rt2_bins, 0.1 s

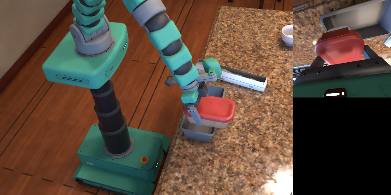R 584 -277 141, 35 0 -94, 0 100 0, 97. Camera 729 -1015 1021, -30 62 -73, 94 32 -11

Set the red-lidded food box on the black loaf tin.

0 122 142 126 128 128 128 53
